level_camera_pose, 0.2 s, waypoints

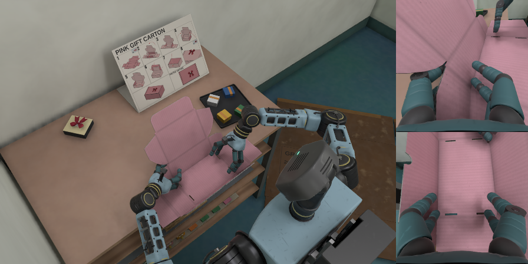R 121 1228 794, -42 83 -37, -62 4 78, 89, tips 19 -53 131, 19 53 131, -19 52 131, -19 -53 131. L -84 1238 750, 40 41 82, 86 14 -49, 35, tips 19 25 131, 19 -26 132, -19 -25 131, -19 25 132. Base. Camera 2072, 1 79 61, 100 -2 0
R530807448458583463438504578089t500500500i500500500m500500500r500500500 L479810438540541582586514451035t500500500i500500500m500500500r500500500 B500500500

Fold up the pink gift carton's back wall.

R546807459437555446437504578089 L479812438539542582586516451034i500501499m500500501r500500501
